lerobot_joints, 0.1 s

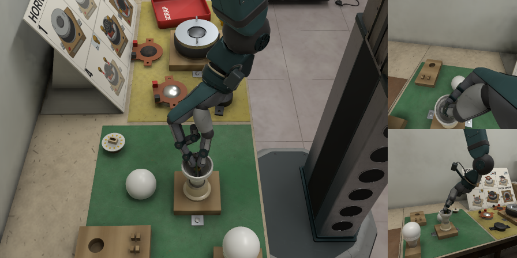R joints -40 85 114 -54 66, 342 283 119, -15 59 -79, 94 -17 -30, 0, tips 19 37 125, 17 52 125, 6 45 63. Torso joints 963. Camera 347 722 736, 0 -64 -77, -100 0 0
{"j1.pos": -39.7, "j2.pos": 84.7, "j3.pos": 114.2, "j4.pos": -54.5, "j5.pos": 65.9, "grip.pos": 0, "thumb_x.pos": 18.6, "thumb_y.pos": 36.5, "thumb_z.pos": 124.8, "index_x.pos": 17.2, "index_y.pos": 52.2, "index_z.pos": 124.9, "middle_x.pos": 6.5, "middle_y.pos": 44.9, "middle_z.pos": 63.5, "t1.pos": 962.9}

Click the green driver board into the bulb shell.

{"j1.pos": -39.7, "j2.pos": 85.9, "j3.pos": 112.9, "j4.pos": -54.5, "j5.pos": 66.0, "grip.pos": 0, "thumb_x.pos": 18.5, "thumb_y.pos": 43.8, "thumb_z.pos": 122.8, "index_x.pos": 18.2, "index_y.pos": 44.8, "index_z.pos": 122.0, "middle_x.pos": 6.5, "middle_y.pos": 44.9, "middle_z.pos": 63.6, "t1.pos": 962.9}
